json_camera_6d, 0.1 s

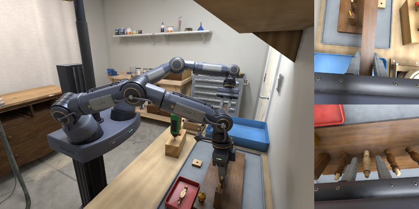R 252 269 627, 14 95 26, 49 -30 82, 38. L 373 29 911, -23 97 -11, -87 -16 46, 25. Base. Camera 542, -1 -94 -33
{"right": {"position": [0.252, 0.269, 0.627], "rotation": [-0.859, -0.011, 0.512, 0.492, -0.299, 0.818], "gripper": 0.038}, "left": {"position": [0.373, 0.029, 0.911], "rotation": [-0.431, -0.202, -0.879, -0.872, -0.158, 0.464], "gripper": 0.025}, "base": [0.000, 0.000, 0.000]}

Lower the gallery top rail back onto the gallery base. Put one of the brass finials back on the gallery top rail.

{"right": {"position": [0.251, 0.225, 0.610], "rotation": [-0.862, -0.003, 0.507, 0.484, -0.304, 0.821], "gripper": 0.038}, "left": {"position": [0.373, 0.029, 0.911], "rotation": [-0.431, -0.204, -0.879, -0.872, -0.157, 0.464], "gripper": 0.010}, "base": [0.000, 0.000, 0.000]}
